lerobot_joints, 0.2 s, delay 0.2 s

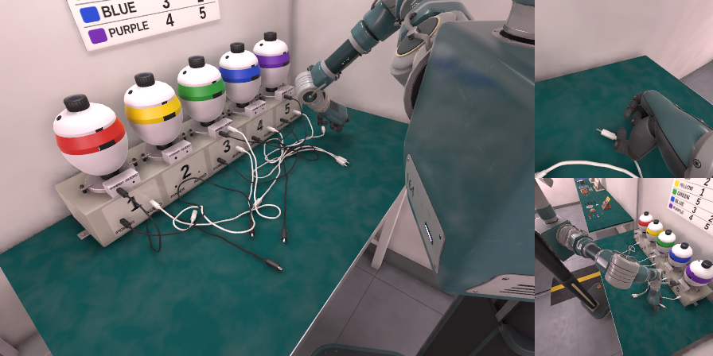R joints 41 102 -88 95 -112 75 9, 156 -672 32, 10 -42 -90, -99 -10 -6, 11, tips 17 29 106, 18 66 107, 7 43 74, -10 40 66, -22 39 60. Torso joints 704. Base. Camera 234 264 538, 13 -77 -62, -99 -14 -3
{"j1.pos": 41.0, "j2.pos": 102.1, "j3.pos": -88.4, "j4.pos": 94.9, "j5.pos": -112.0, "j6.pos": 75.4, "j7.pos": 9.2, "grip.pos": 11, "thumb_x.pos": 17.5, "thumb_y.pos": 28.7, "thumb_z.pos": 106.5, "index_x.pos": 17.8, "index_y.pos": 65.7, "index_z.pos": 107.4, "middle_x.pos": 6.5, "middle_y.pos": 43.4, "middle_z.pos": 73.8, "ring_x.pos": -9.7, "ring_y.pos": 40.2, "ring_z.pos": 65.8, "little_x.pos": -21.5, "little_y.pos": 39.3, "little_z.pos": 59.5, "t1.pos": 703.6, "forward.pos": 0.0, "left.pos": 0.0, "turn_left.pos": 0.0}

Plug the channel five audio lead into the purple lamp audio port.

{"j1.pos": 40.6, "j2.pos": 94.5, "j3.pos": -86.8, "j4.pos": 86.8, "j5.pos": -113.6, "j6.pos": 80.2, "j7.pos": 10.0, "grip.pos": 12, "thumb_x.pos": 17.4, "thumb_y.pos": 28.7, "thumb_z.pos": 106.5, "index_x.pos": 17.8, "index_y.pos": 65.6, "index_z.pos": 107.5, "middle_x.pos": 6.5, "middle_y.pos": 43.5, "middle_z.pos": 73.2, "ring_x.pos": -9.8, "ring_y.pos": 39.5, "ring_z.pos": 65.8, "little_x.pos": -21.0, "little_y.pos": 39.7, "little_z.pos": 59.5, "t1.pos": 703.7, "forward.pos": 0.1, "left.pos": -0.1, "turn_left.pos": 0.0}
